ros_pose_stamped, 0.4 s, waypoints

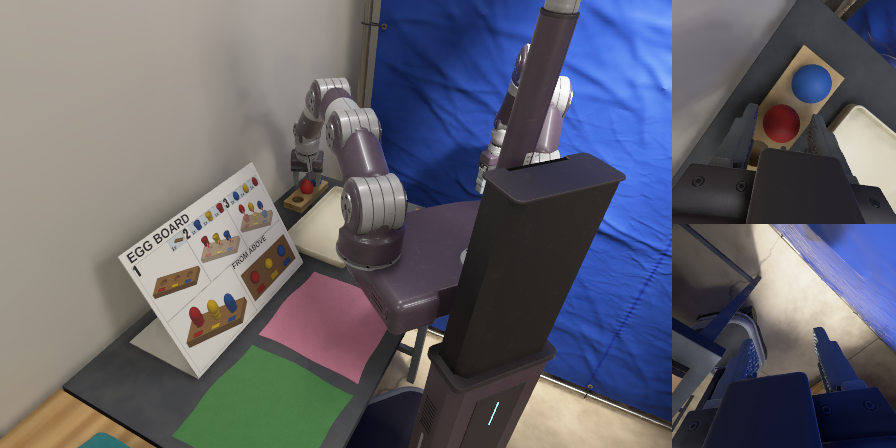R 408 -433 70, -1 1 -100, 1 -100 -1, 62. L 640 95 58, 31 -14 -94, -40 -91 0, 56. Base. Camera -586 575 864, 73 -35 -59, -40 -92 5
right_pose: {position: {x: 0.4085, y: -0.4332, z: 0.0697}, orientation: {x: -1.000, y: -0.004, z: 0.003, w: 0.003}}
right_gripper: {position: 0.0624}
left_pose: {position: {x: 0.6402, y: 0.0949, z: 0.0585}, orientation: {x: 0.963, y: -0.204, z: 0.171, w: 0.036}}
left_gripper: {position: 0.0556}
base: {forward: 0.0000, left: 0.0000, turn_left: 0.000}

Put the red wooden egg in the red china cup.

right_pose: {position: {x: 0.4083, y: -0.4331, z: 0.0697}, orientation: {x: -1.000, y: 0.000, z: 0.001, w: 0.000}}
left_pose: {position: {x: 0.6402, y: 0.0951, z: 0.0424}, orientation: {x: 0.963, y: -0.203, z: 0.174, w: 0.036}}
base: {forward: 0.0003, left: -0.0002, turn_left: -0.001}
